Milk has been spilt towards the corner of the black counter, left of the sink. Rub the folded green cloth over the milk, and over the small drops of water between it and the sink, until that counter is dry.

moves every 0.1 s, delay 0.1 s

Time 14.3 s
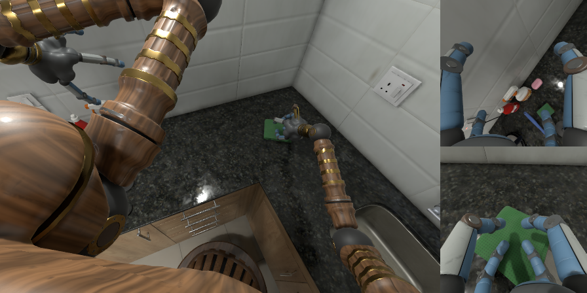C554 R588686424475563574582554482052t500465679i534500679m499537679r466504678e603656267 L392581390502566575599491505195t500610679i610500679m500390679r390500679e490527367

R538513515501512502500r479505505 L502500500
R546513494501508501500m492517505r482507505
R546513476
R544513465m494521505r485511504 L502498498
R542513459m495522506 L502498498
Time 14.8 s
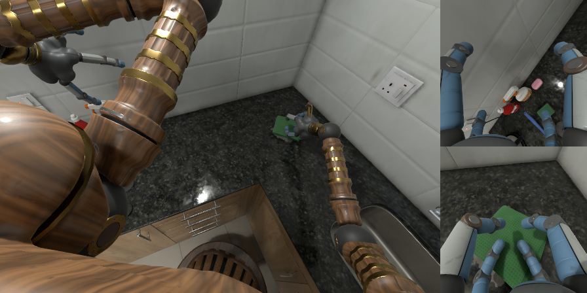C554 R608686424484561577578556471046t500465679i534500679m494530678r462497680e605654268 L392581390503566575599491505195t500610679i610500679m500390679r390500679e490527365

R538513457499499499500m495523506r486512504
R535513458499498499500m496524506r486513504 L500500499
R533514459m497524506r486513504
R531513460498499500500m498525506r486514504
R525513467m498526506r485514504
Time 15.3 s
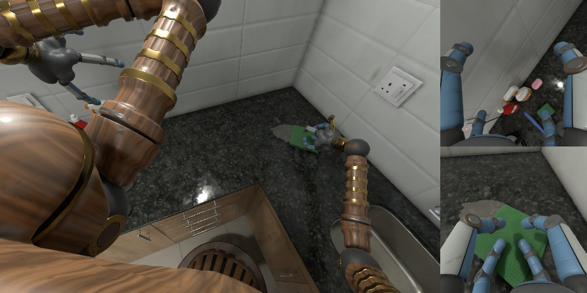C554 R627687403484561577579556473046t500465679i534500679m497531678r465498679e605661252 L392581390503566575599491505195t500610679i610500679m500390679r390500679e489527366

R518513476m498526505r484514504
R510513487m497526505r483514504
Rm496526505
Rr481513504
R501513497499499500500m495526506
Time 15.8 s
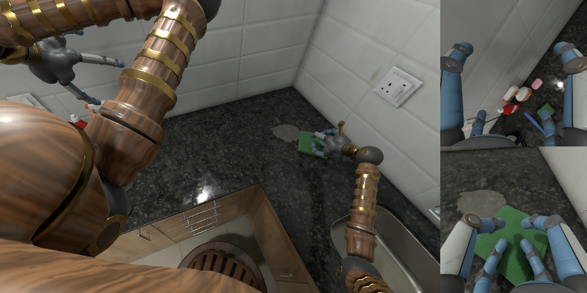C554 R633687395483562577579555473048t500465679i534500679m500533678r468500679e605663247 L392581390502566575599491505195t500610679i610500679m500390679r390500679e490527366

Rr480513504
Rm495527506r479513504
R502513496499500500500
R507513490499502500500r478513504
R513513483500505500500
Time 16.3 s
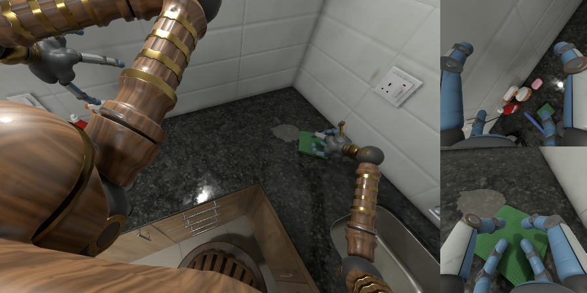C554 R634687395484562577579555472049t500465679i534500679m501534678r468500678e605663247 L392581390502566575599491505195t500610679i610500679m500390679r390500679e490527366

R523513473500508500500m494527506r477512504
R532513466499511500500
R539513465499514501500m494527506r476512505
R543513467499517501500m495528506
R546513470499518500500m495528506r476511505
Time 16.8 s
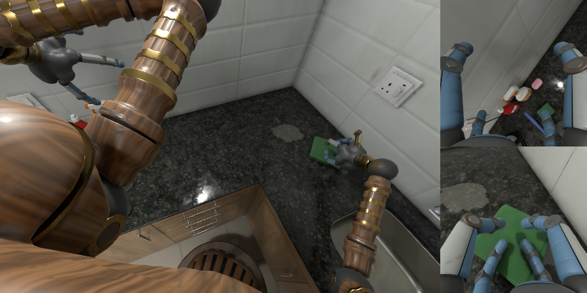C554 R649687380499562578571556457049t500465679i534500679m499534678r466501678e598667240 L392581390502566575599491505195t500610679i610500679m500390679r390500679e490527366

R544514473499518499500
R537514474499515500500m496528506
R526513475499511500500
R506513477m496529506
R485514478499500500500m497529506
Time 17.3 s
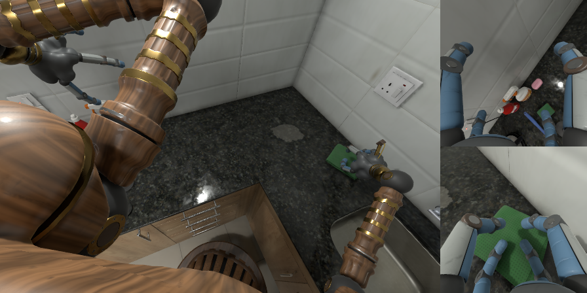C554 R667686367519562576558556440049t500465679i534500679m499534678r466501678e593670235 L392581390502566575599491505195t500610679i610500679m500390679r390500679e490527366

R465514479498495500500r476509505
R452514481497492500500m495527506
R446514481498491501500m493525506r473506506 L501499499
R446514481498490502500r471505507
R447514480498488502500m491523505
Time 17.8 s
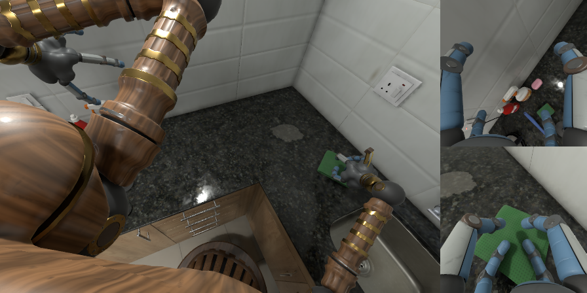C554 R647686357512563576565553446054t500465679i534500679m503539680r470506677e577674229 L392581390502566575599491505195t500610679i610500679m500390679r390500679e490527366

R448514479498485502500m491521505r469503507
R449514478498483503500m490520505r468503507
R449513477498482503500m489519505r467502508 L501499499
R450513476498481503500r466501508
R450513475498481503500m488518504r465500508
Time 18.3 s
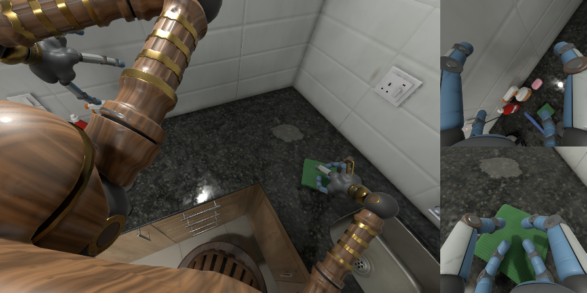C554 R620687345491566575579551465054t500465679i534500679m503538680r470506677e561676223 L392581390502566575599491505195t500610679i610500679m500390679r390500679e490528366

R451512475498481503500m487518504r464499508
R452512476498480503500m487518504r464498508
R453511478498480503500m487517504r463497508
R453511479498481503500r463497508
R453511482498481503500m488518504r463498507
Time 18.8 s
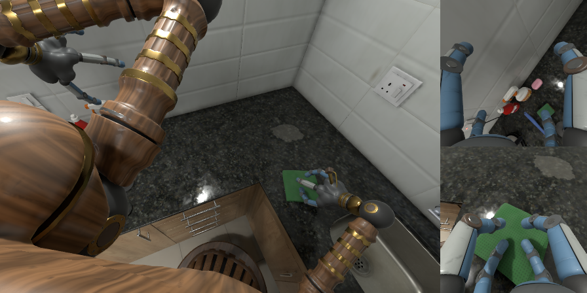C554 R596687333467568566586550493051t500465679i534500679m500536680r467502678e551676218 L392581390502566575599491505195t500610679i610500679m500390679r390500679e490528366

R452511486498480503500r463498507
R451510489498481503500
R452510491498482502500r464500506
R459510493499484502500m492520505r465501506
R470510495499489503500m493520505r466502506
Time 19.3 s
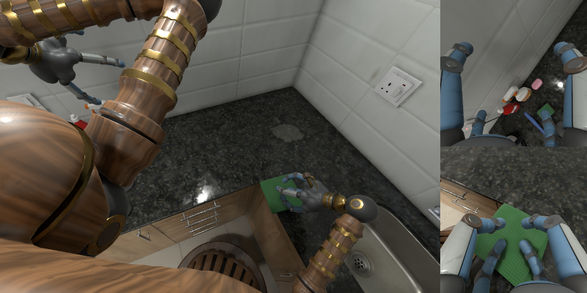C554 R571687326448569550585549520050t500465679i534500679m497534679r463498679e548675216 L392581390502566575599491505195t500610679i610500679m500390679r390500679e490528366

R490510498499497503500m494519505
R508510502500504503500m494519505r470506505
R527509505501511502500m495519505r472506505
R541508507501516501500r475511505
R547509507501518501500m496520505r482517504
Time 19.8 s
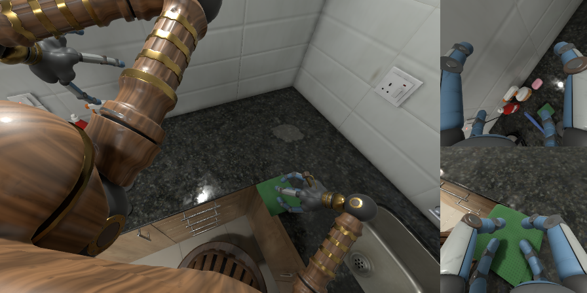C554 R575687327448568552584552516049t500465679i534500679m498534679r453486681e549675216 L392581390502566575599491505195t500610679i610500679m500390679r390500679e490528366

R549509508501519500500m496520505r487521503 L502499498
R549509508501519499500r490523503
R547509508502518499500m496520505r493524502 L501499499
R538507507502514498500m502499499r494526502
R527507505502510497500m505486496r494528502
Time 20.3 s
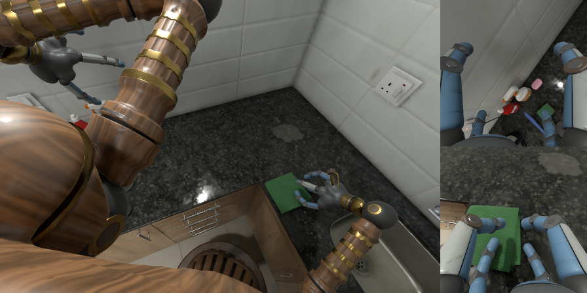C554 R599687332465567565583554488068t500465679i534500679m494552684r456486681e553676218 L392581390502566575599491505195t500610679i610500679m500390679r390500679e490528366

R515506502502506497500m505484495r495528501
Rm503489497r493527501 L501499498
R503506500r493527501
Rr493527501 L502499499
Rt500499500i501500500r492525501
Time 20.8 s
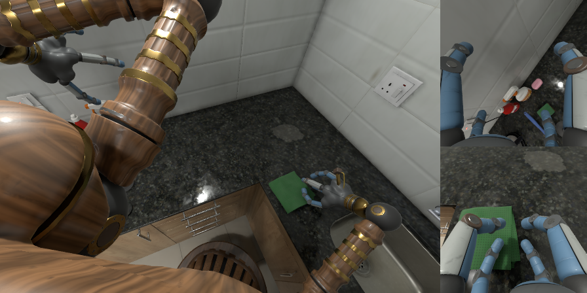C554 R604687333470567568582554482051t500465679i534500679m500536679r463494679e554676218 L392581390502566575599491505195t500610679i610500679m500390679r390500679e490527366

R503496500501500498500t500494500i507500500m500506500r485525501
R503479500501499499500t500488500i512500500m500512500r477526500
R503464499t500484500i517500500m500517500r471521498
R501457499502499499500t500482500i519500500m500518500r475505497
R500454499t500482500i519500500m500519500r488489499
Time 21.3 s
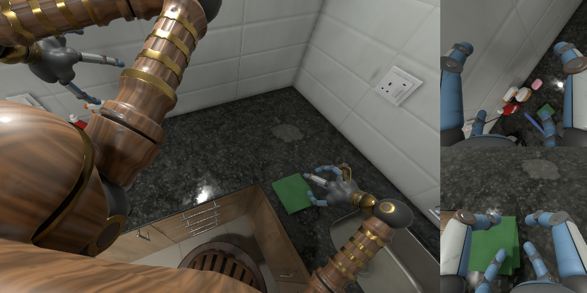C554 R604676333470567568582554483077t500451679i547500679m500548679r441521679e557676219 L392581390502566575599491505195t500610679i610500679m500390679r390500679e489527365

R499454498502499500500t500482500i519500500m500519500r493484501 L499500498
R500455499t500482500i519500500m500519500r492487501
R501456499502499500500t500482500i519500500m500519500r487489501
R501460499t500482500i519500500m500519500r483493500 L501499498
R500465499501498500500t500483500i519500500m500519500r482496500
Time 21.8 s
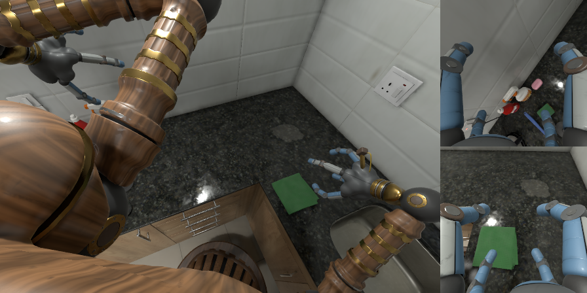C554 R604652333470565570583554485133t500423679i576500679m500576679r424503679e571675226 L392581390502566575599491505195t500610679i610500679m500390679r390500679e489527366

R500474499t500481500i519500500m500519500r482499500
R500483499501499500500t500483499i519500499m500519499r482500499
R500491499t500484499i518500499m500518499r482500499
Rt500489500i514500499m500514499r486500499
Ri508500500m500508500
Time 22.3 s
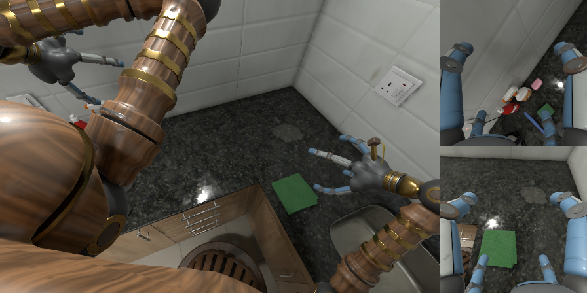C554 R604641333469565570583554487189t500396679i605500679m500605679r396500679e581673230 L392581389502566575599491505195t500610679i610500679m500390679r390500679e489527366

Rt500497500
Rt500498500
hold
hold
R500501499
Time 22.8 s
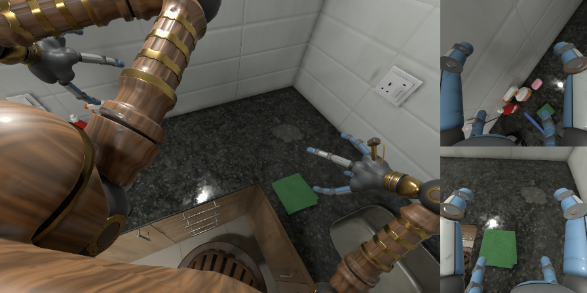C554 R604642333469565570583554487195t500390679i610500679m500610679r390500678e581673230 L392581389502566575599491505195t500610679i610500679m500390679r390500679e489527366

hold
hold
hold
hold
hold
